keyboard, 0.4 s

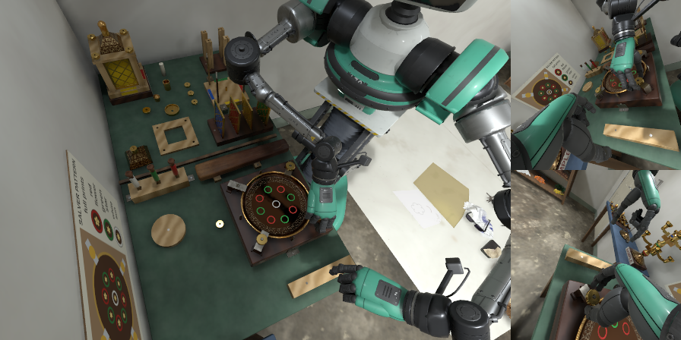R 237 706 262, 0 100 1, 5 1 -100, 35, tips 15 22 124, 24 72 125, 6 72 125, -10 40 66, -22 39 59. L 262 627 74, -16 98 9, 84 18 -51, 48, tips 15 -4 125, 15 -89 125, 6 -44 74, -9 -40 66, -21 -39 59. Base. Camera 805, 7 86 50, 100 -8 0

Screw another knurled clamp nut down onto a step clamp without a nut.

R> d1 r1 w2 x12 thumb 0 9 0 index 0 -9 0 middle 0 -8 0 L> x1
